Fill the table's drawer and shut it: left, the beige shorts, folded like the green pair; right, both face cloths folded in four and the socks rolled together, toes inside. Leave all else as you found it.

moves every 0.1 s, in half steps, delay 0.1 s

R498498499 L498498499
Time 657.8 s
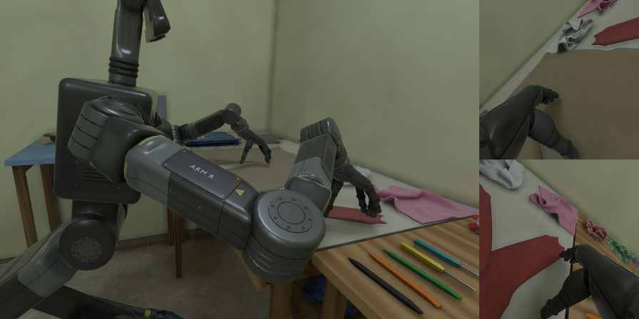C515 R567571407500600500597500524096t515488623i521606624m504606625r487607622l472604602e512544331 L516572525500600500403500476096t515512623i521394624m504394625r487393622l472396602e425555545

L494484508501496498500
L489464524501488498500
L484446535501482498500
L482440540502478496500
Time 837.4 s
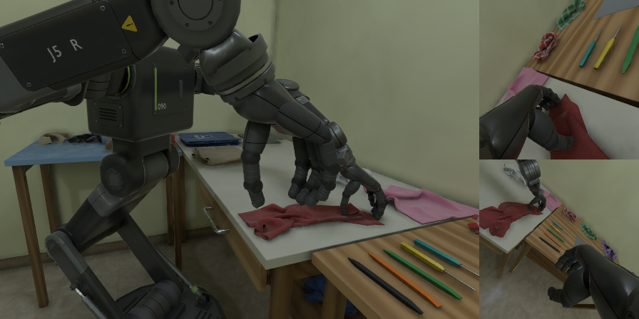C515 R510528328500600500592500540040t515520624i521574625m504574626r487575622l472577609e416504320 L582577418500600500401500517068t515495625i521412626m504412625r487411622l473412610e536503495

Lt500496500i500504500m500505500r500505500l499499499
Lt500496500i500504500m500505500r500505500l499497498
Lt500496500i500504500m500505500r500505500l499497498
Lt500496500i500505500m500505500r500505500l499492498
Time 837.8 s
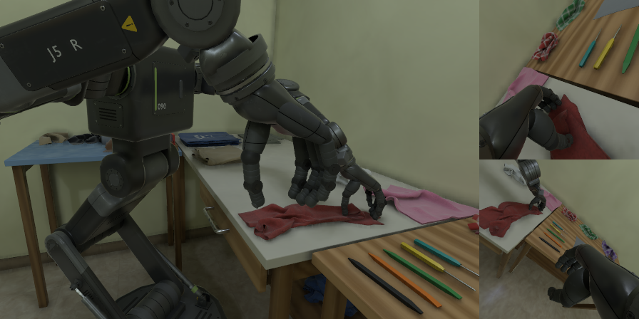C515 R510528328500600500592500540040t515520624i521574625m504574626r487575622l472577609e416504320 L582577418500600500401500517059t515491625i521417626m504418625r487418622l473417611e536503495

Lt500496500i500505500m500505500r500505500
Lt500495500i500505500m500505500r500505500
Li500506500m500505500r500505500
Lt500495500i500506500m500505500r500505500
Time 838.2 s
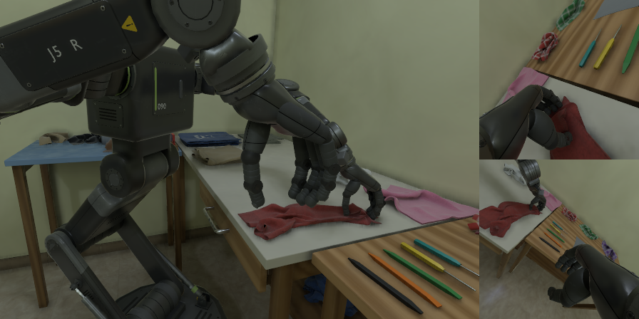C515 R510528328500600500592500540040t515520624i521574625m504574626r487575622l472577609e416504320 L582577418500600500401500517049t515488625i521423626m504425625r487424622l472410609e536503495

Lt500495500i500506500m500505500r500506500
Lt500495500i500506500m500505500r500506500
Lt500495500i500506500m500505500r500506500
Lt500495500i500506500m500505500r500506500
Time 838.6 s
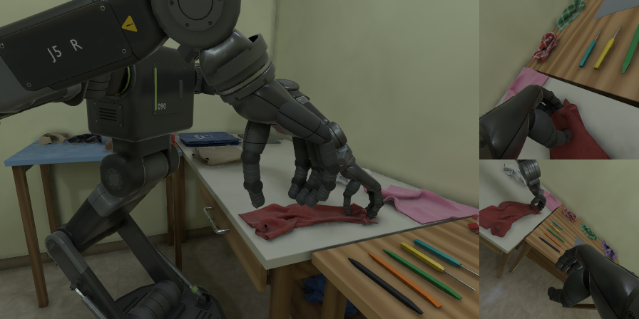C515 R510528328500600500592500540040t515520624i521574625m504574626r487575622l472577609e416504320 L582577418500600500401500517038t515483625i521431626m504431625r487432622l472409609e536503495

Lt500495500i500506500m500505500r500506500
Lt500494500i500507500m500505500r500506500
Lt500494500i500507500m500505500r500506500
Lt500494500i500507500m500505500r500506500
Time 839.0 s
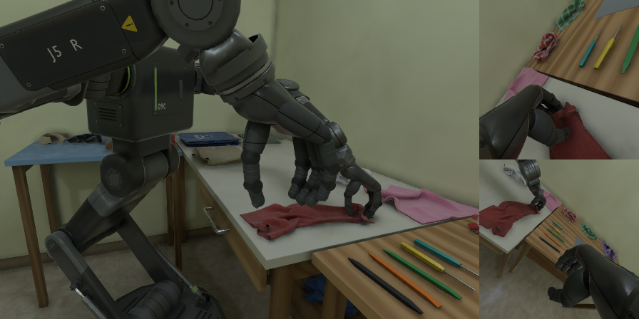C515 R510528328500600500592500540040t515520624i521574625m504574626r487575622l472577609e416504320 L582577418500600500401500517026t515478625i521438626m504437626r487439622l472410609e536503495

Lt500494500i500507500m500506500r500506500
Lt500493499i500507499m500506499r500506499
Lt500493500i500508499m500506500r500506499
Lt500494500i500506499m500505500r500506500
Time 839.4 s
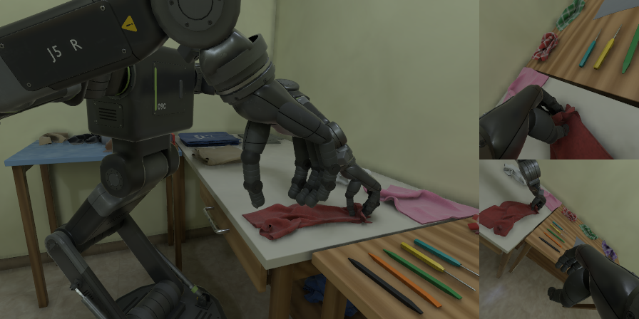C515 R510528328500600500592500540040t515520624i521574625m504574626r487575622l472577609e416504320 L582577418500600500401500517012t515472625i521447626m504444625r487446622l472410609e536503495

Lt500494500i500505499m500505500r500505500
Lt500491499m500506500
Lt500491498m500501499
L498502504t501481494i499510496m500504497l501501500
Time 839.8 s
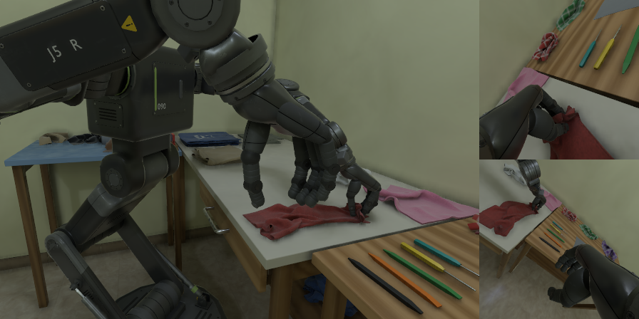C515 R510528328500600500592500540040t515520624i521574625m504574626r487575622l472577609e416504320 L582577418500600500401500517005t515470626i521450625m504450626r487452622l472409609e536503495

Lt503469488i498516493m500507496
L496502505t504463483i497520490m501510495l500502501
L494502504l500502501
L492502503
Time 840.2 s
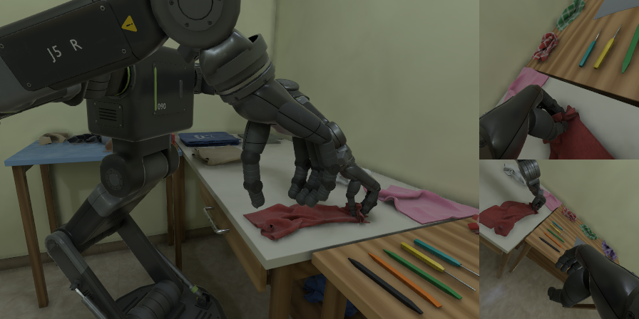C515 R510528328500600500592500540040t515520624i521574625m504574626r487575622l472577609e416504320 L582577418500600500401500517003t515468625i522450626m505450625r487453622l472411609e536503495

L492504503l501500500
L492504503
L490502502l500499500
L489504504
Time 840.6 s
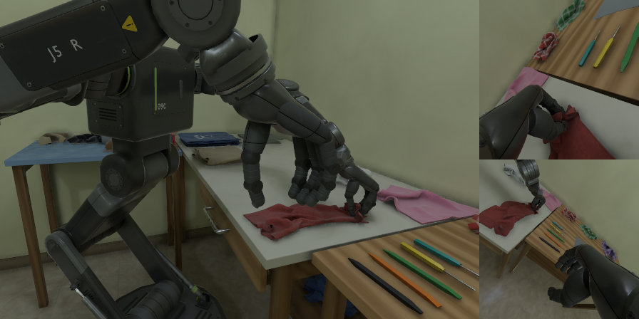C515 R510528328500600500591500540040t515520624i521574625m504574626r487575622l472577609e416504320 L581577418500600500401500517002t516467625i522450626m506450625r487453622l472412609e536503495

L491504505
L492504503
L492504503
L490504502
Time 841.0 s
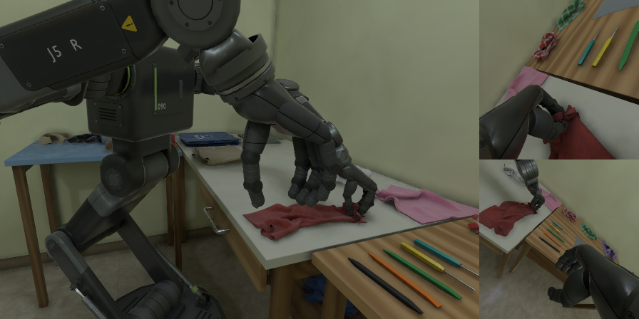C515 R510528328500600500592500540040t515520624i521574625m504574626r487575622l472577609e416504320 L580577418500600500401500517002t516467625i522450626m506450625r487453622l472412610e536503496

L489504504
L489504504
L492504503
L492504503
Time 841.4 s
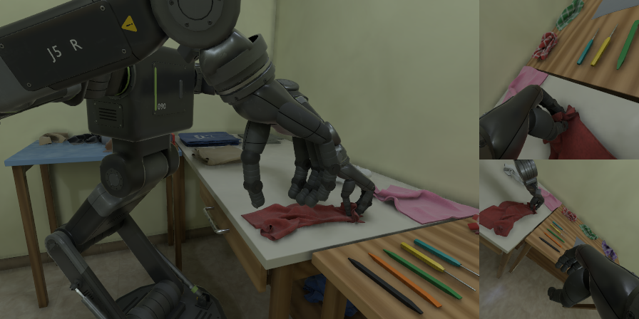C515 R510528328500600500592500540040t515520624i521574625m504574626r487575622l472577609e416504320 L579577419500600500401500517002t516467625i522450626m506450625r487453622l472412610e536503496

L490504502
L489504504
L489504504
L489504504
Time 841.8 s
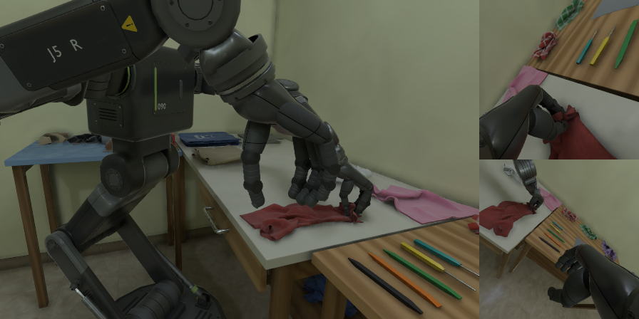C515 R510528328500600500592500540040t515520624i521574625m504574626r487575622l472577609e416504320 L578577419500600500401500517002t516467625i522450626m506450625r487453622l472412610e536503497

hold
L492504503
L491504505
L489504504
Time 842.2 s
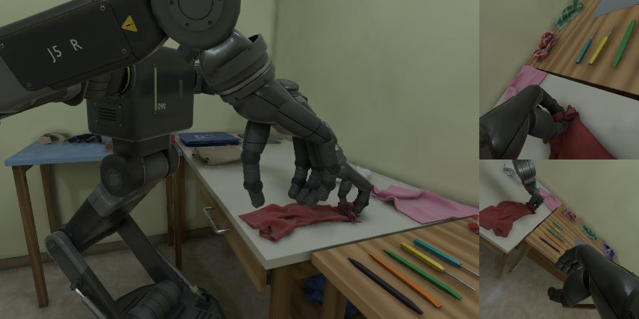C515 R510528328500600500592500540040t515520624i521574625m504574626r487575622l472577609e416504320 L577577419500600500401500517002t516467625i522450626m506450625r487453622l472412610e536503497

hold
hold
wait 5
L506496505500496500500
L517488510500492500500
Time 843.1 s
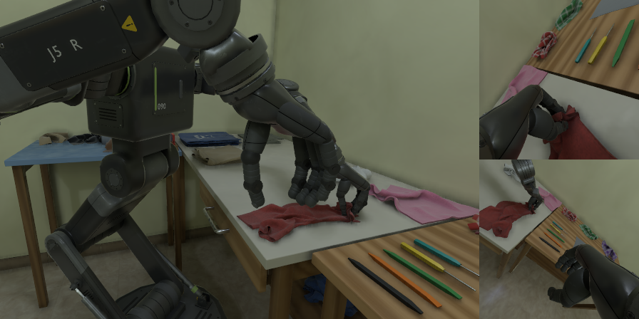C515 R510528328500600500592500540040t515520624i521574625m504574626r487575622l472577609e416504320 L576577419500600500401500517002t516467625i522450626m506450625r487453622l472412610e536503497

L524484511500490500500
L524484511500492500500
L524490511500494500500
L523494513500494500500
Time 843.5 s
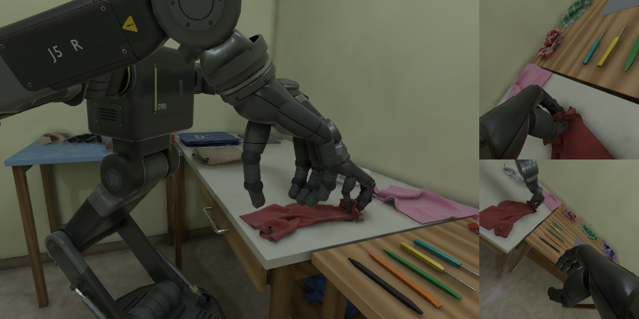C515 R511528328500600500591500540040t515520624i521574625m504574626r487575622l472577609e416504320 L580575420500600500401500511002t516467625i522450626m506450626r487453622l472412610e536502497

L522496514498494499500
L522496514498496499500
L524496515500496500500
L524496515500496500500
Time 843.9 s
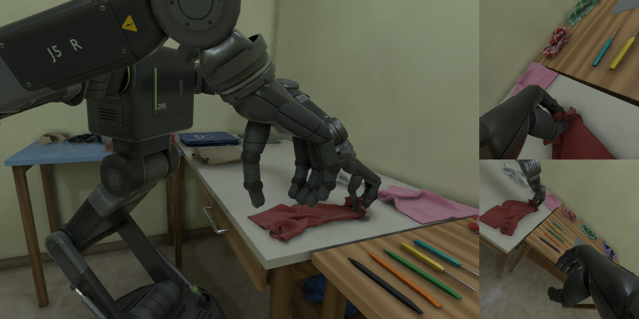C515 R510528328500600500592500540040t515520624i521574625m504574626r487575622l472577609e416504320 L585574423500600500400500507002t515467625i522450626m506450626r487453622l472412610e536502498

L521498516500496500500
L520498518500496500500
L520498518500496500500
L521496521500496500500
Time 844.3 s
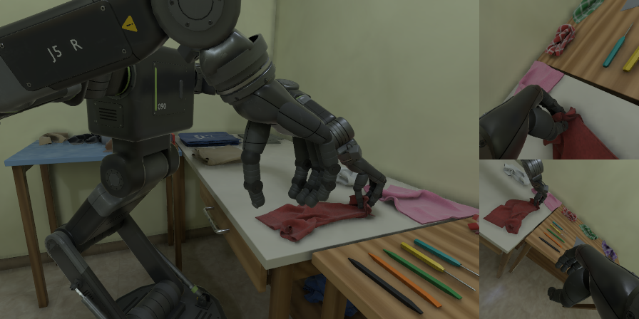C515 R510528328500600500592500540040t515520624i521574625m504574626r487575622l472577609e416504320 L590574426500600500400500505002t515467625i522450626m506450626r487453622l472412610e536503498

L521498521500496500500
L521498521500496500500
L520498520498496499500e501496503
L519498522498496499500e503494503
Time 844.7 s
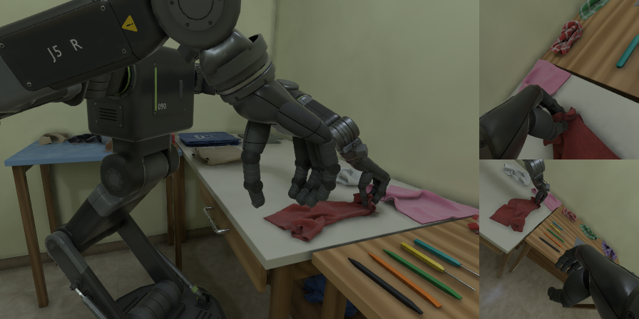C515 R510528328500600500592500540040t515520624i521574625m504574626r487575622l472577609e416504320 L594574430500600500400500502002t515467625i522450626m506450626r487453622l472412610e536503499

L512496517
L503498508500498500500
L499496502
hold
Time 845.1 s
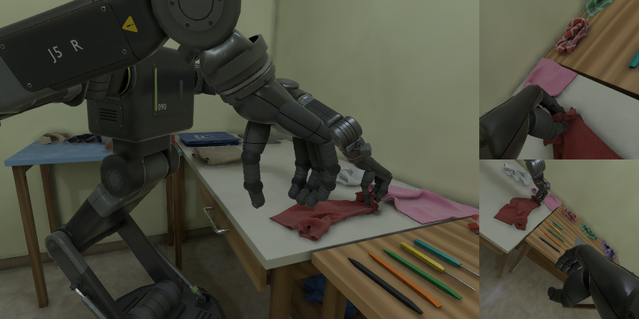C515 R511528328500600500592500540040t515520624i521574625m504574626r487575622l472577609e416504320 L597574432500600500400500500002t515467625i522450626m506450626r487453622l472412610e537502500

hold
R511500529500496500500 L499498502
R522502554500492500500
R530504569500488500500
